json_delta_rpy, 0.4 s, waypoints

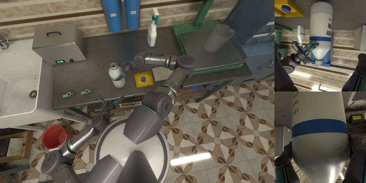R 317 -281 154, 58 51 -63, -66 75 0, 75, tips 0 -43 97, 8 43 97, -8 43 97. L 251 -145 164, 42 -80 -42, 89 46 0, 83, tips 0 63 88, 8 -63 88, -8 -62 88. Camera 12 -46 789, 21 -30 -93, -82 -57 0

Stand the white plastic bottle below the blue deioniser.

{"right": {"position": {"x": 37.8, "y": -76.5, "z": 1.2}, "rotation": {"roll": -0.3, "pitch": -0.3, "yaw": -27.2}, "grip": 0.72, "thumb": {"thumb_x": 0.0, "thumb_y": 42.6, "thumb_z": -5.6}, "index": {"index_x": 0.0, "index_y": -37.2, "index_z": -2.9}, "middle": {"middle_x": 0.0, "middle_y": -36.2, "middle_z": -1.9}}, "left": {"position": {"x": -0.1, "y": -0.1, "z": 0.0}, "index": {"index_x": 0.0, "index_y": -0.2, "index_z": -0.2}, "middle": {"middle_x": 0.0, "middle_y": -0.2, "middle_z": -0.2}}}
